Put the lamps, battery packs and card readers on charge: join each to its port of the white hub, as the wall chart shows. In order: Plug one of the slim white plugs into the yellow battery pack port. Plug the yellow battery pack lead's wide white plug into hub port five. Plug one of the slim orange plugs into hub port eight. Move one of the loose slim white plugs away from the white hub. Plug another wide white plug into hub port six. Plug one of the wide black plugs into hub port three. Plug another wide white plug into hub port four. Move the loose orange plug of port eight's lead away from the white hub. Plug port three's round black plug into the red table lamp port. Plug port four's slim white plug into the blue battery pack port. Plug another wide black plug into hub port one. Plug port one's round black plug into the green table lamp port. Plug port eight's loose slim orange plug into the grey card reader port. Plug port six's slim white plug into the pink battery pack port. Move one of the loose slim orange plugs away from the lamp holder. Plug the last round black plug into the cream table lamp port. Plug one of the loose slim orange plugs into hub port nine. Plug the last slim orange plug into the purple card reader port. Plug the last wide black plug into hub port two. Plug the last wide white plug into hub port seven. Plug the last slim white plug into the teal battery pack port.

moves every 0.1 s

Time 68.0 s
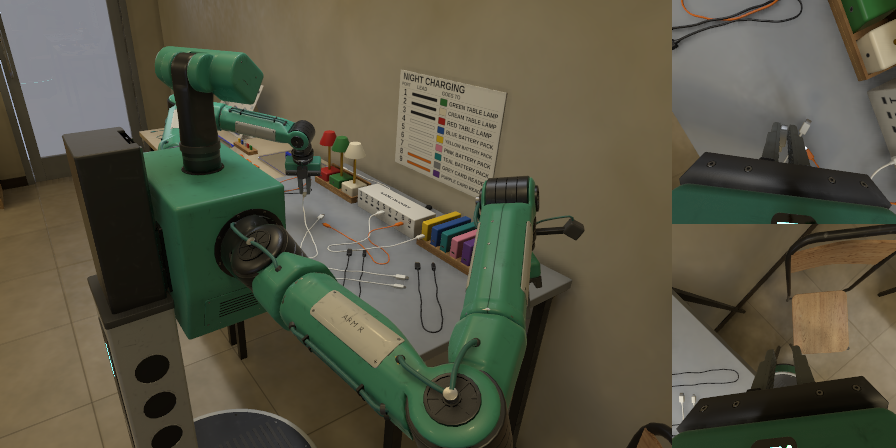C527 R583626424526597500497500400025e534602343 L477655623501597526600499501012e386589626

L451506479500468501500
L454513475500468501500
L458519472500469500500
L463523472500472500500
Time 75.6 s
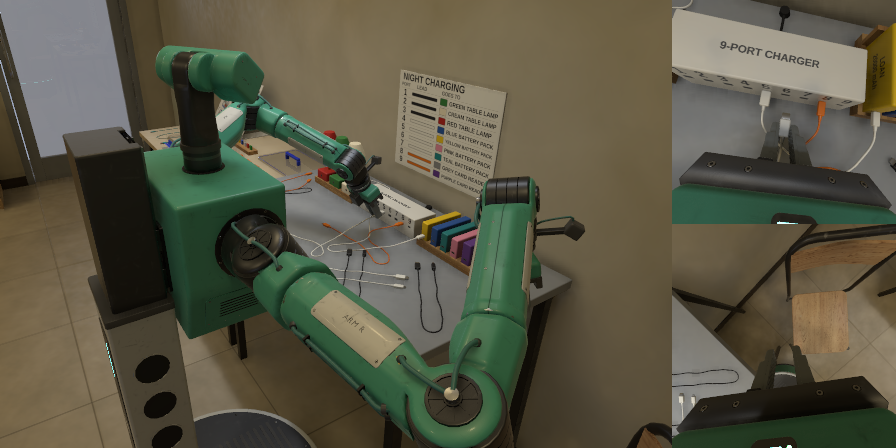C527 R584626424526597500498500400025e534602342 L539664597542587527554500416015e436587624

L506510503500501499500e507504499
Le502502500
L499502501
L499501500
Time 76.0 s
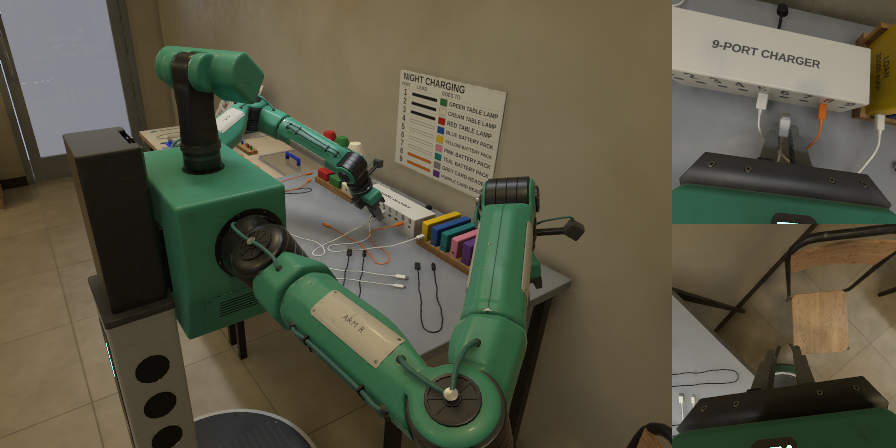C527 R584626424526597500497500400025e534602342 L540666598542586527554500416015e437588624

hold
hold
hold
L501500504
L503502508
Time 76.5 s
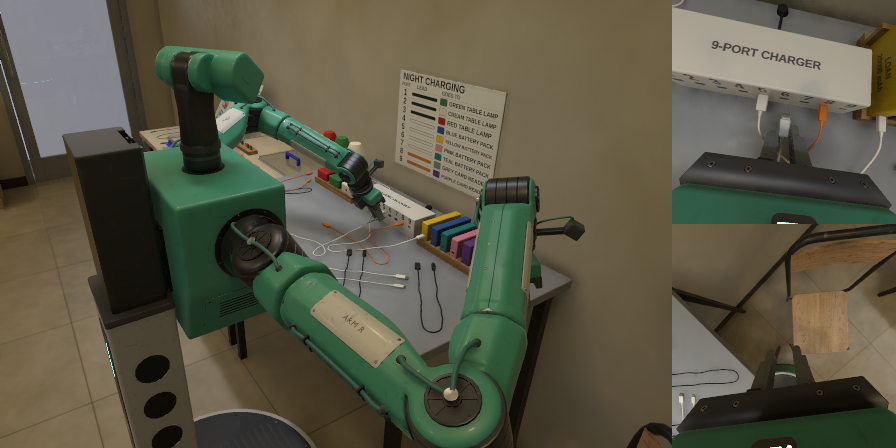C527 R584626424526597500497500400025e534602342 L541666599542586527554500416015e438589624

L506503511499501500500
L507502511
L507501509
L506500506
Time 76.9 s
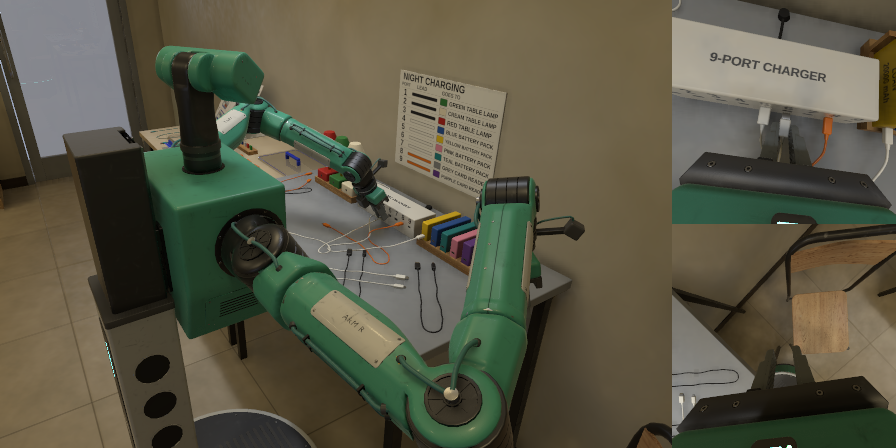C527 R584626424526597500497500400025e534602342 L544667603542587526553499415015e439590624

L506499505
L507499505
L508499506
L510499508
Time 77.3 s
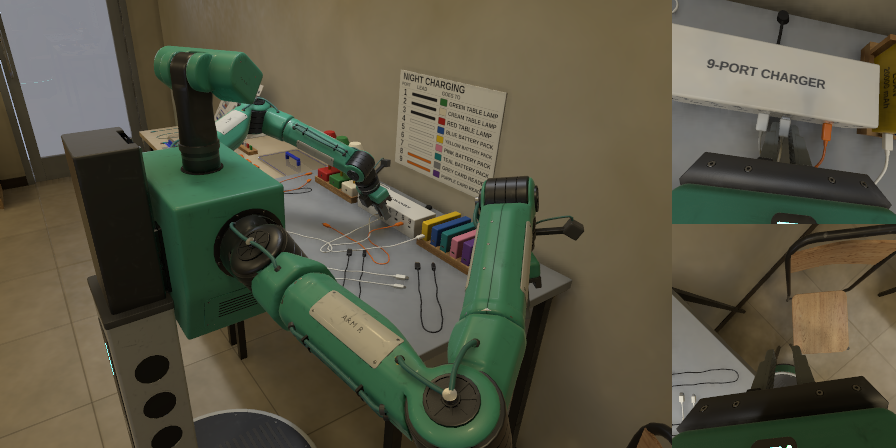C527 R583626424526597500498500400025e534602343 L546667604542587525553500415015e440590623

L509499508
L507499506
hold
hold
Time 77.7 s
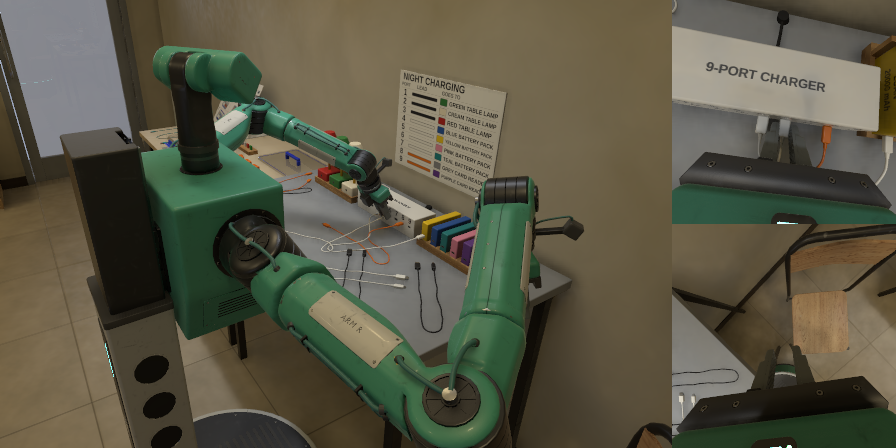C527 R583626424526597500498500400025e534602343 L546667604541588525553500415015e441590623

L503500504e499497500
L500500502
L499500500
L498499499
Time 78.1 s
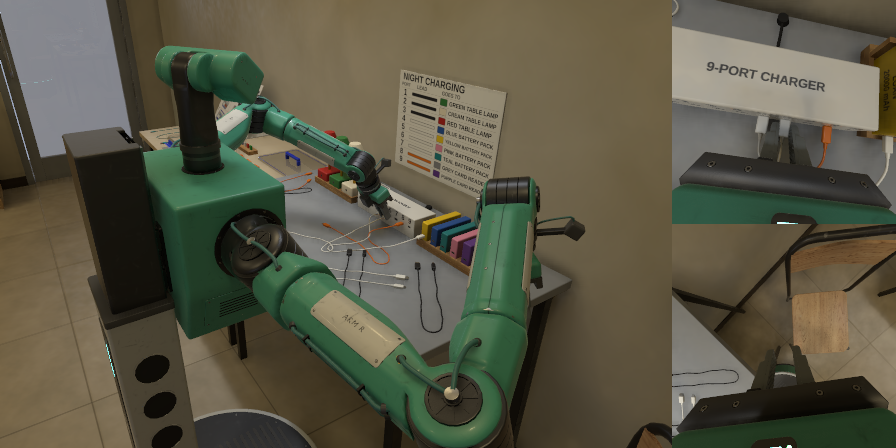C527 R584626424525597500497500400025e534602343 L546667604542587526553500415015e441590623

L498499499
L498499499500500499500
hold
hold
hold
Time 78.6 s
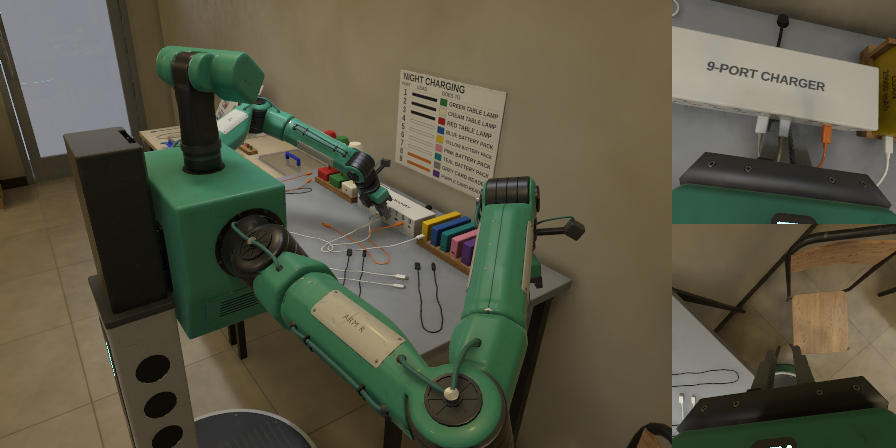C527 R584626424526597500497500400025e534602342 L546667604543586526553499415015e440590623

L498499499500500500510
L498499499500500500507
hold
hold
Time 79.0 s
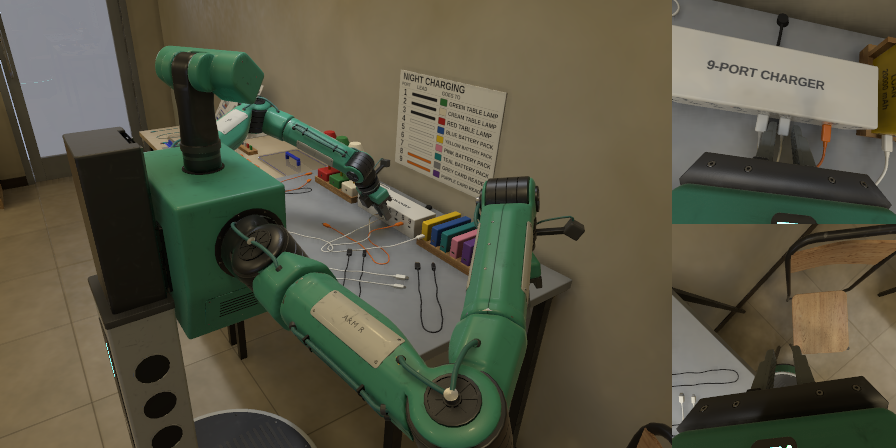C527 R584626424526597500497500400025e534602342 L546667604543586526553500415022e440590623

L499498501
L498495500
L496489498
L492483494500498500500
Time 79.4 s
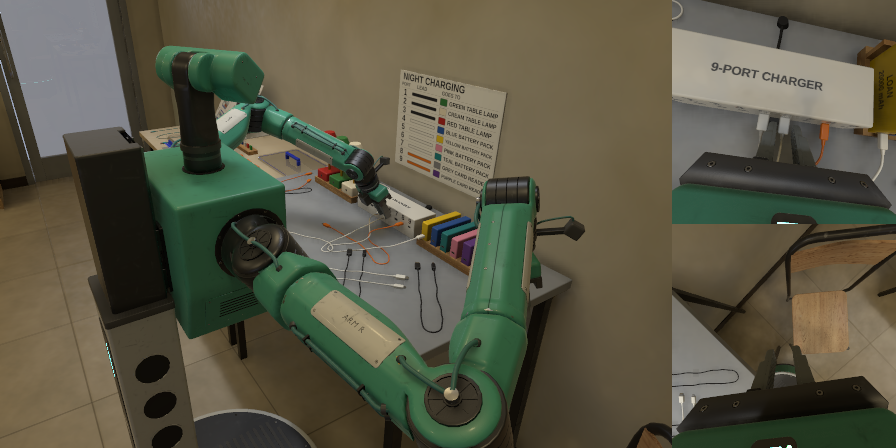C527 R584626424525597500497500400025e534602342 L545665603543586526553499415022e439589623

L488480487500494500500
L482481477500489500500
L477484467500483500503e509487495
L473490459500477500500e520487491
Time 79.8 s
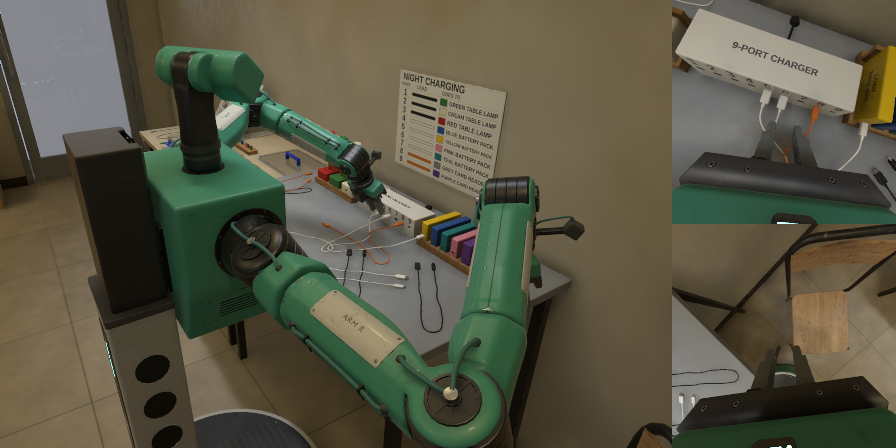C527 R583626424526597500497500400025e534602342 L537658593537586534568499427025e439584622

L470496452500473500500e531491487
L468499448500470501500e538494484
L467501448500470501500e542497481
L468503449500471500500e543501479
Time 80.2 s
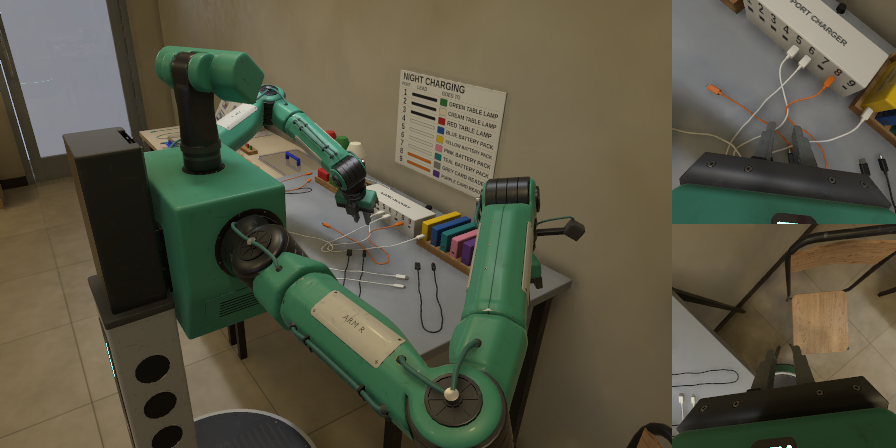C527 R584626424525597500497500400025e534602343 L524657572520587546592499461025e453581616

L471505454500473500503e540504479
L476508463500478501500
L482511473500484501500
L489511484500491501500
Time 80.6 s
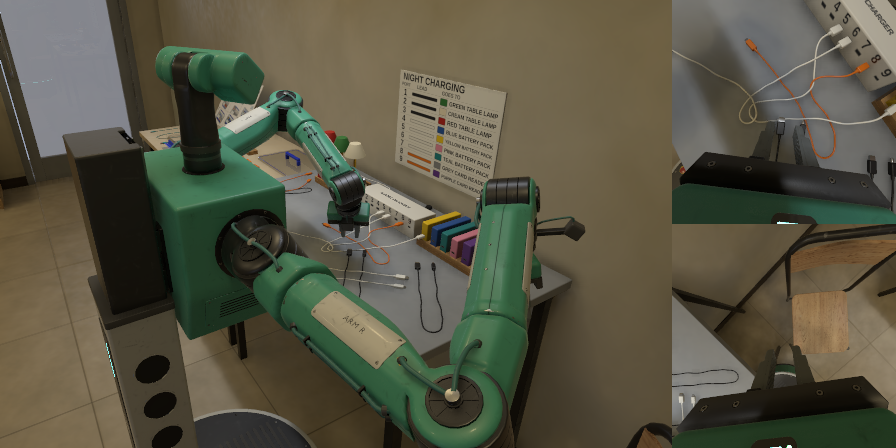C527 R584626424525597500497500400025e534602343 L515661559506586550599500488028e466584608

L494509493500496500500
L497505498
L498502499
hold
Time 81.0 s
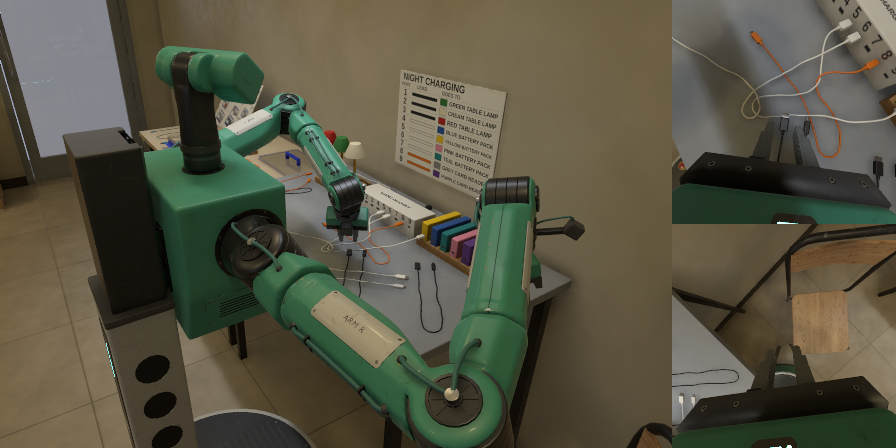C527 R584626424526597500498500400025e534602343 L514663557505586550599500490028e468586607

L499500500
hold
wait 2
L500506503
L501513506
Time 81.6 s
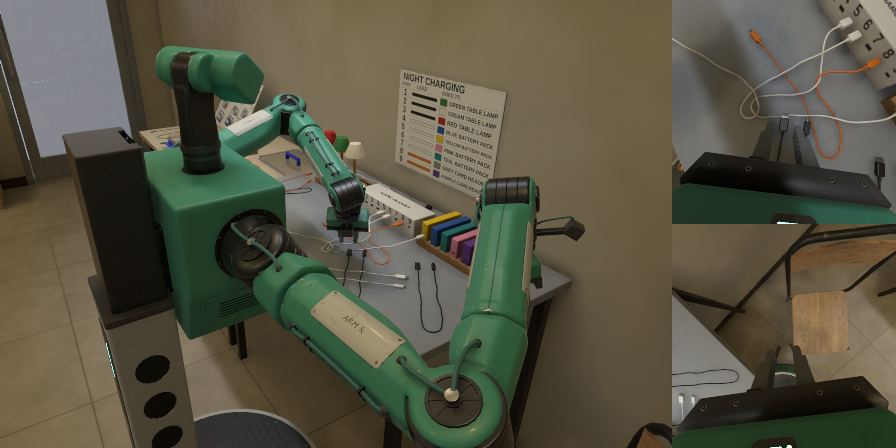C527 R584626424526597500497500400025e534602343 L514665558505586550599500490028e468586607

L502521507500500501500
L501525506
L500523503
L499517501e503508500
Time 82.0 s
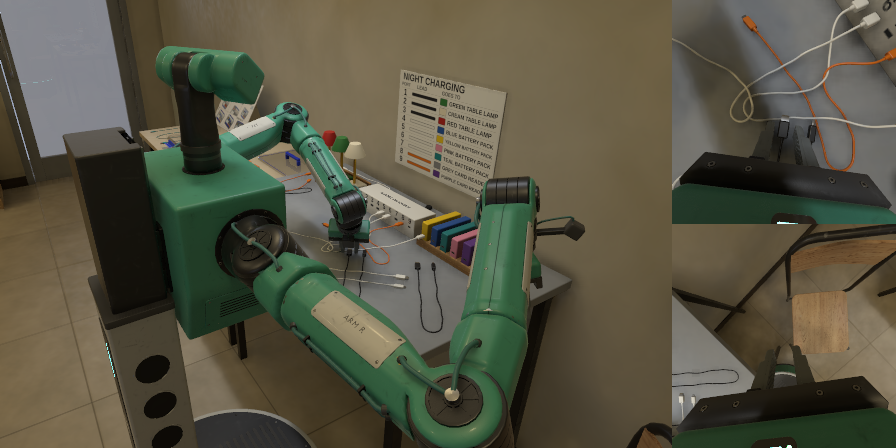C527 R584626424525597500497500400025e534602343 L515675560504586550599501490028e469592608

L499509500
L498504500
hold
L499502499499501500500
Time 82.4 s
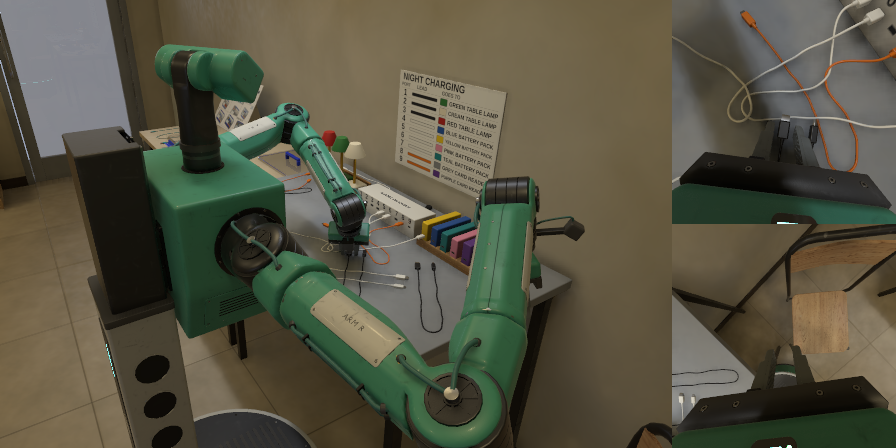C527 R584626424526597500497500400025e534601342 L515676560505586550599500490028e470593608

hold
hold
L498501500499503500495
L497500500499506500472
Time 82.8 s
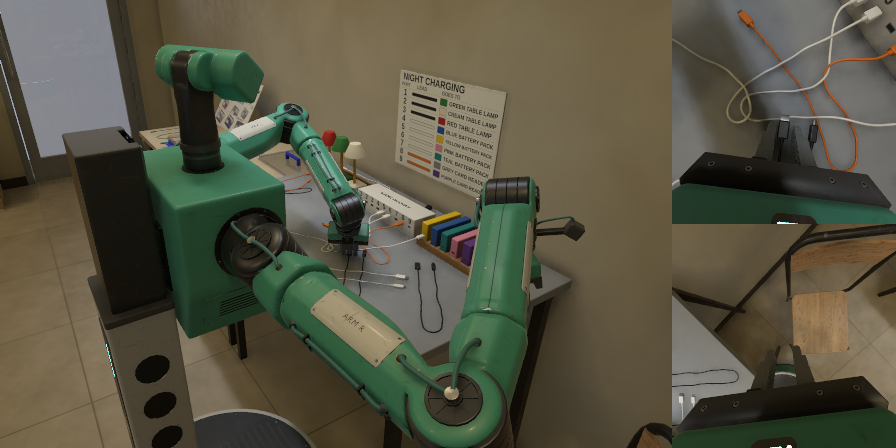C527 R584626424525597500497500400025e534601342 L515676560507586550599500487016e469593608

hold
L497500500500502501500
hold
L498499500
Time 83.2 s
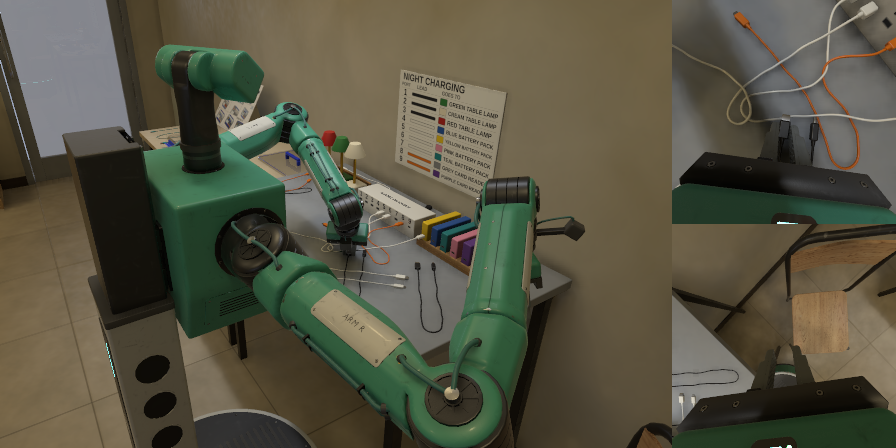C527 R584626424526597500497500400025e534601342 L515676560508586550599500484015e469593608

L498496500
L498491499
L499481498
L499473499500501499500
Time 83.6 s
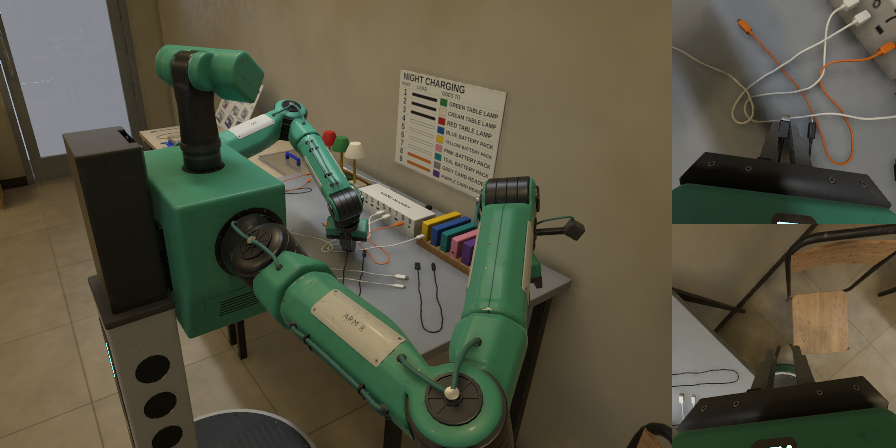C527 R584626424526597500498500400025e534601342 L515671559508587549599500483015e468591608

L500468504500504500500e488479505
L500469513500507500500e481477507
L502476526500512500500
L504484539500516500500
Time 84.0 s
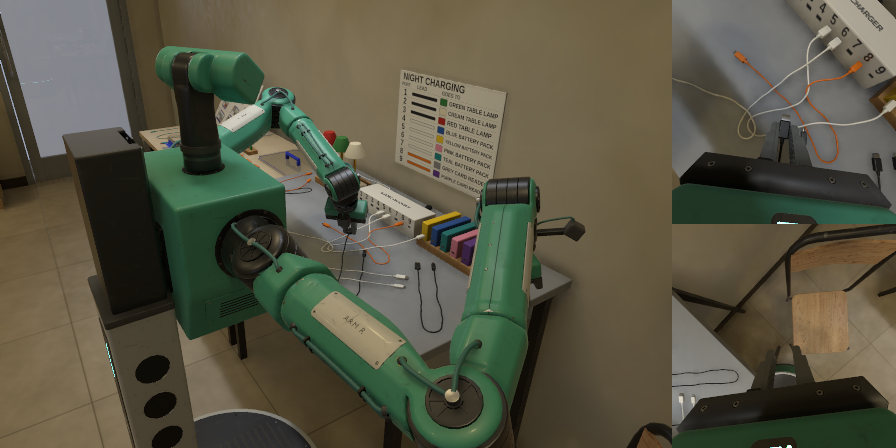C527 R584626424525597500497500400025e534602343 L516660567514587548596500470015e460582612

L505491549500519500500
L505496554500521499500
L505498556500523499500e443503520
L505499555500523500500e445503516
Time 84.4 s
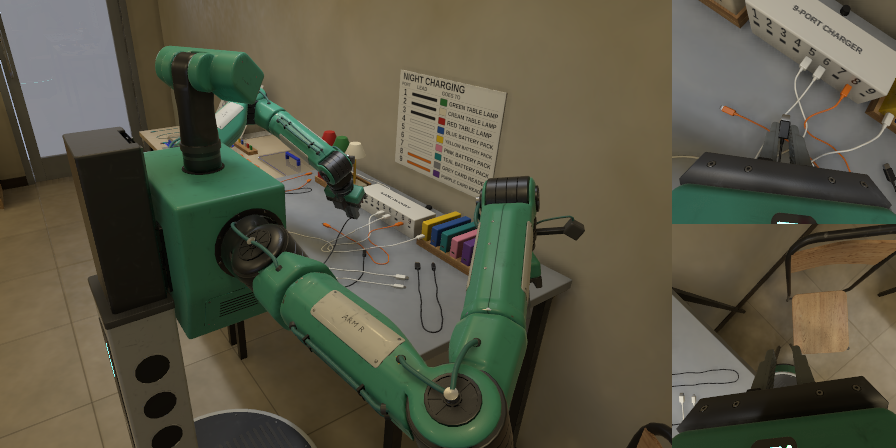C527 R584626424526597500498500400025e534602343 L519658589528587541582500443015e438582622

L506499555500523500500e448507513
L506500553500522499500e454508509
L506504548500520499500
L506507542500517500500
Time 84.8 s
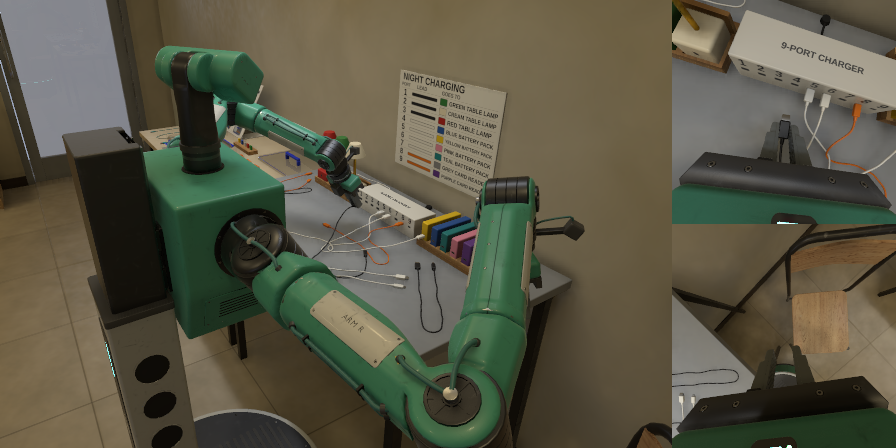C527 R583626424526597500497500400025e534602342 L523659610540587530561500421015e419585627

L507511531500512500500
L508513521500507500500
L507513511
L505510505500501500500
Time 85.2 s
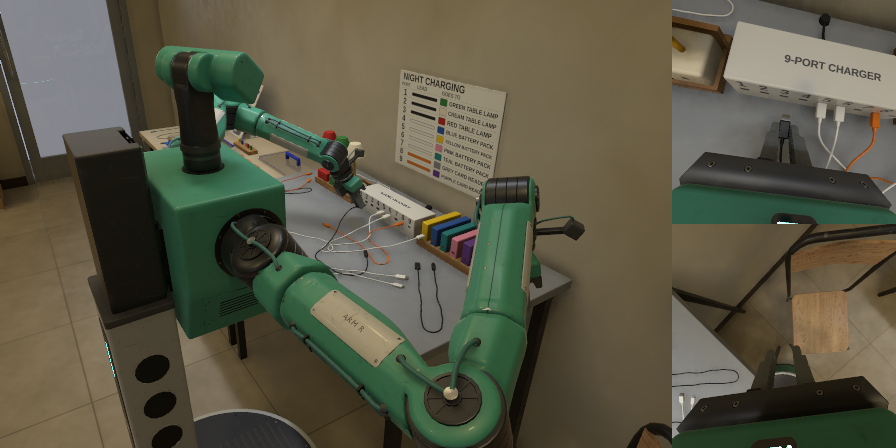C527 R584626424526597500497500400025e534602343 L526665618542587526554500416015e417589628

L502506502
L500502501
hold
hold
hold
